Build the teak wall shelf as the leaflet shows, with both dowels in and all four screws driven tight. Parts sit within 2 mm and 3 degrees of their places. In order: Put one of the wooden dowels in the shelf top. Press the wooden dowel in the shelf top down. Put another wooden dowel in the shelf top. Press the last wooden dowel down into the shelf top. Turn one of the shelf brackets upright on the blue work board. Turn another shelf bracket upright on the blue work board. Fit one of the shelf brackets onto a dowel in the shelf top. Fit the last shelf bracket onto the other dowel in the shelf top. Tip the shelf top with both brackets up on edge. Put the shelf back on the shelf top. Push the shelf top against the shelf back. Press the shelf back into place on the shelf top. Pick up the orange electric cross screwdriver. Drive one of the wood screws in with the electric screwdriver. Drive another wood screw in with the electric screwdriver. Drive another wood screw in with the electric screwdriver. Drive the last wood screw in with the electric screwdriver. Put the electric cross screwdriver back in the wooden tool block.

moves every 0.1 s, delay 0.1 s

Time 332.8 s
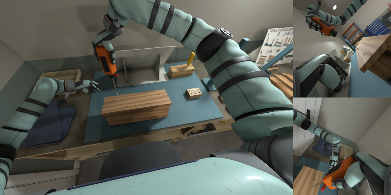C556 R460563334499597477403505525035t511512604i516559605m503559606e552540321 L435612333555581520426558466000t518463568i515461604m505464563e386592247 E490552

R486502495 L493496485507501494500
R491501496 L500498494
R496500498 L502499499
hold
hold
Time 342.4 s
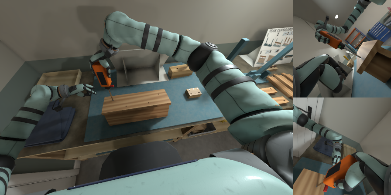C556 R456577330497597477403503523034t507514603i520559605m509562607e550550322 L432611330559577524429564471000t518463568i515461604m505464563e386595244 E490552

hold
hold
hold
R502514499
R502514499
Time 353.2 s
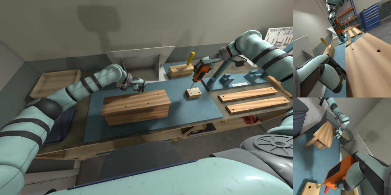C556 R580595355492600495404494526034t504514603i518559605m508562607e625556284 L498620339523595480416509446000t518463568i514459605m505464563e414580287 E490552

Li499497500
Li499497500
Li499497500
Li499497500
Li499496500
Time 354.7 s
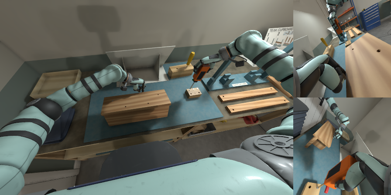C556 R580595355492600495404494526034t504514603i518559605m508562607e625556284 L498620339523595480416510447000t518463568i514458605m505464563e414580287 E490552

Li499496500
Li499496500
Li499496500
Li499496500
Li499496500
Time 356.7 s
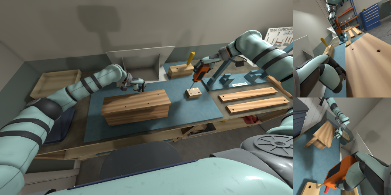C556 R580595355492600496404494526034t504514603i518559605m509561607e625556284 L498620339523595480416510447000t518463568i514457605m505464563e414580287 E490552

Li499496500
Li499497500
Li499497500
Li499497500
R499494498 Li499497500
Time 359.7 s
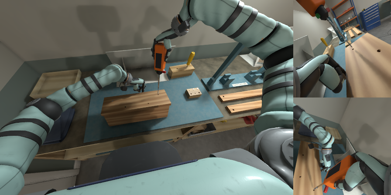C556 R518565343495597475422512562034t505513603i518559605m509561607e602540308 L498620339523595480416509447000t518463568i514460605m505464563e414580287 E490552

hold
Li500502499
R500499499 L500498497
R501500500
R501500500 Li501504499
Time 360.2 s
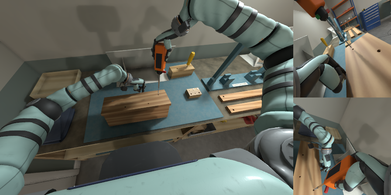C556 R518565344495597475422512562034t504514603i518559605m509561607e602540308 L498620339523595480416510447000t518463568i514460604m505464563e414580287 E490552

Li500503499
Li501504499
Li500502499
Li500501499
hold
R499498498
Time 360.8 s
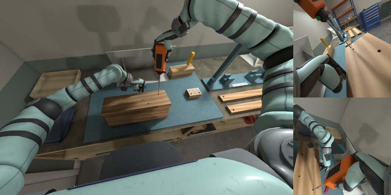C556 R518566344495597475422512562034t504514603i518559605m509561607e602540308 L498620339523595480416509446000t518463568i515461604m505464563e414580286 E490552

R498500496
R498501495
R499501496
R500502497
R500502497
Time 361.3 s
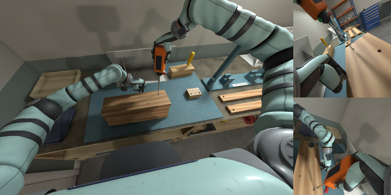C556 R518568343495597475422512562034t504514603i518559605m509561607e603541308 L498620339523595480416509446000t518463568i515461604m505464563e414580287 E490552

R500502497 Li500499500
R500504497
R499497498
R499497499t512546480m496474489
hold
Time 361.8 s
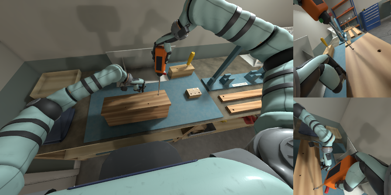C556 R518568343495597475422512562034t504514603i518559605m510561607e603541308 L498620339523595480416509446000t518463568i515461604m505464563e414580287 E490552

hold
hold
hold
Li500499501
R499497498
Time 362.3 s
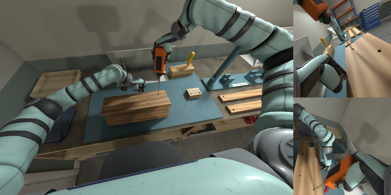C556 R518568343495597475422512562034t504513603i519559605m510561607e603541308 L498620339523595480416509447000t518463568i515461604m505464563e414580287 E490552

R499496498 Li499498500
R499496497 Li499499500
Li500501500
R499498497 Li500501500
R499500497t512546479m495474488 Li500502499
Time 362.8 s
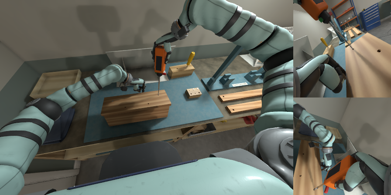C556 R518568343495597475422512562034t504513603i518559605m509561607e603541308 L498620339523595480416510447000t518463568i514459605m505464563e414580287 E490552

R500502497 Li500501500
R500502497
R500503497 Li499499500
R500503497
R500503497
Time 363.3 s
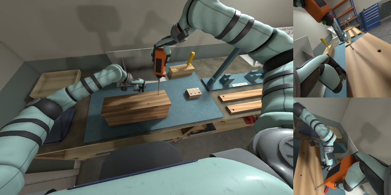C556 R518570342495597475422512562034t505513603i518559605m509561607e603542307 L498620339523595480416509447000t518463568i515461604m505464563e414580287 E490552

R500502498 Li499498501
R500502498
R499502497
hold
R500501498
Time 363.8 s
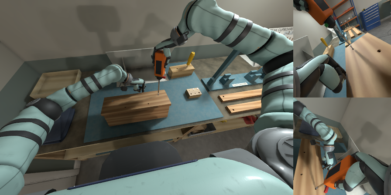C556 R518572342495597475422511562034t505513603i518559605m509561607e604543307 L498620339523595480416510447000t518463568i514459605m505464563e414580287 E490552

hold
hold
hold
hold
Li499500500
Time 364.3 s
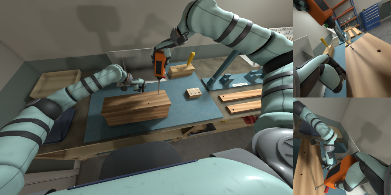C556 R518572342495597475422511562034t504513603i518559605m509561607e604543307 L498620339523595480416510447000t518463568i514459605m505464563e414580287 E490552

Li500500499
hold
Li500501500
hold
hold
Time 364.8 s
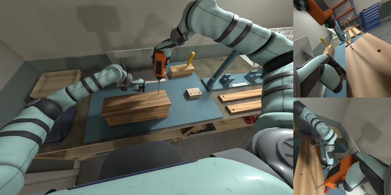C556 R518572342495597475422511562034t504513603i518559605m509561607e604543307 L498620339523595480416510447000t518463568i514459605m505464563e414580287 E490552

hold
hold
hold
hold
Rt513547479
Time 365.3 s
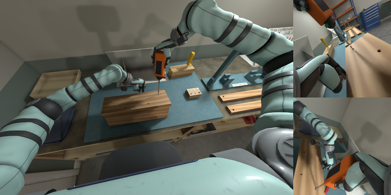C556 R518572342494597475422511562034t504513603i518559605m509561607e604544307 L498620339523595480416510447000t518463568i514459605m505464563e414580287 E490552

hold
hold
hold
Li500501500
hold
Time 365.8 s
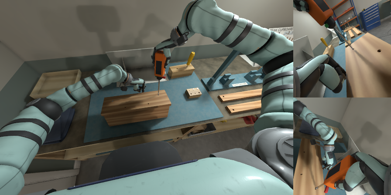C556 R518572342495597476422511562034t505513603i518559605m509561607e604544307 L498620339523595480416510447000t518463568i514459605m505464563e414580287 E490552

Li500502499
R500502497
R500505497
R500508496 Li500501500
R500510496
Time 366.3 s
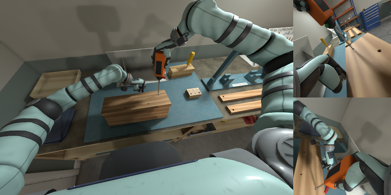C556 R518572342494597476422511562034t505513603i518559605m509561607e604544307 L498620339523595480416510447000t518463568i515461604m505464563e414580287 E490552

R500512496m495475490 Li500499500
R501513496
hold
R501513496
R501514497 Li500501500
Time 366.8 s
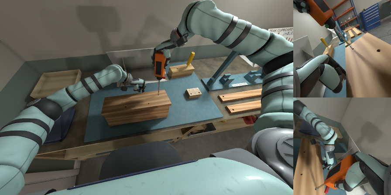C556 R518573342494597476422511562034t504513603i518559605m507561607e604544308 L498620339523595481416510447000t518463568i514460604m505464563e414581287 E490552

hold
R502513496 Li500502499
R502513496 Li500501500
hold
R502513497
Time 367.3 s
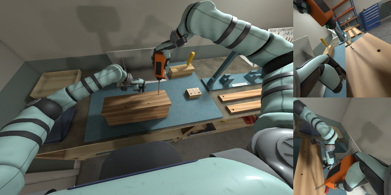C556 R518573342494597476422511562034t504513603i518559605m507562607e604544308 L498620339523595480416510447000t518463568i514460605m505464563e414581287 E490552

Li500502499
R501513496 Li500501500
Li500502499
R502513497 Li500503499
R502513497
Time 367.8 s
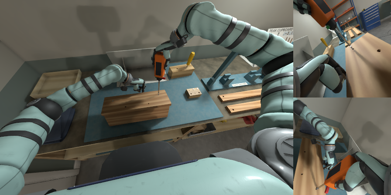C556 R518574341494597476422511562034t504513603i518559605m507562607e604545308 L498620339523595481416510447000t518463568i514460604m505464563e414581287 E490552

hold
R501513496 Li500501500
hold
R502513497
R502513497
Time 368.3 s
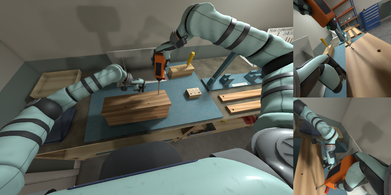C556 R518574341494597475422511561034t504513603i518559605m507562607e604545308 L498620339523595481416510447000t518463568i515460604m505464563e414581287 E490552

hold
R502513496
hold
R501513497 Li499500500
R501513497 Li499500500
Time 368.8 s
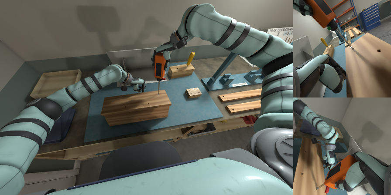C556 R518575341494597475422511561034t504513603i518559605m507562607e605545307 L498620339523595481416510447000t518463568i515460604m505464563e414581287 E490552

R502513497 Li499500500
R502514497 Li500501500
hold
Li500501500
hold
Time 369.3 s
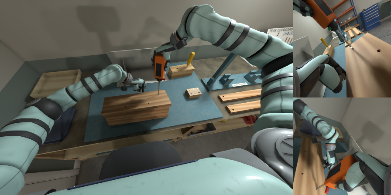C556 R518575341494597475422511561034t504513603i518559605m507562607e605545308 L498620339523595481416510447000t518463568i514460605m505464563e414581288 E490552

R502514496
hold
hold
R502514497
hold
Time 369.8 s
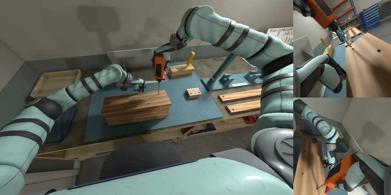C556 R518575341494597475422511561034t503514603i518559605m507562607e605546307 L498620339523595481416510447000t518463568i514460605m505464563e414581287 E490552

hold
R501514497
hold
R502514497
hold
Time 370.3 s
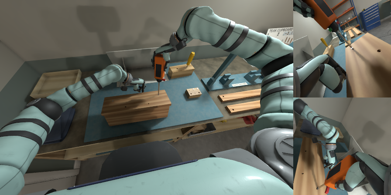C556 R518576341494597475422511561034t503513603i518559605m507562607e605546308 L498620339523595481416510447000t518463568i514460605m505464563e414581288 E490552

hold
R502514497 Li500499500
hold
hold
R502514497
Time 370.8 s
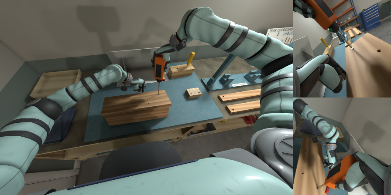C556 R518576341494597475421511561034t503514603i518559605m507562607e605546307 L498620339523595481416510447000t518463568i515460604m505464563e414581288 E490552

Li500499500
hold
hold
R502514497
hold
